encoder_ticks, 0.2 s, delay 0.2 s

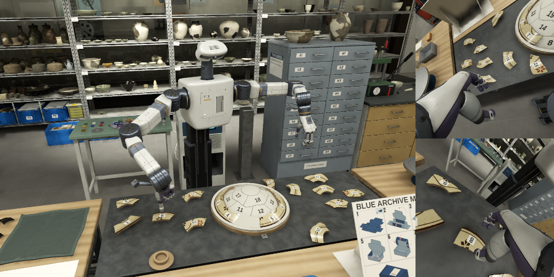R joints 64 55 -75 66 100 -109 -146, 473 -431 70, 2 1 -100, -92 38 -1, 58, tips 15 10 125, 23 84 125, 6 83 125, -10 40 66, -21 39 60. L joints 79 80 -76 117 79 -80 37, 446 369 213, -34 1 -94, -94 0 34, 54, tips 15 -12 124, 24 -81 125, 6 -81 126, -10 -40 66, -21 -39 59. Torso joints 770. Base. Camera 1514 -698 849, -83 39 -40, 44 90 -2
2781,2679,1191,2804,3182,812,383,58,15,10,125,23,84,125,6,83,125,-10,40,66,-21,39,60,2946,2960,1187,3380,2951,1133,2470,54,15,-12,124,24,-81,125,6,-81,126,-10,-40,66,-21,-39,59,770,0,0,2048

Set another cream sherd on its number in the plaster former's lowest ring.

2740,2647,1186,2741,3156,855,335,59,15,9,125,23,84,125,6,83,125,-10,40,67,-21,39,60,2946,2960,1187,3380,2951,1133,2470,54,15,-13,124,24,-80,125,6,-81,125,-10,-40,66,-21,-39,60,770,0,0,2048
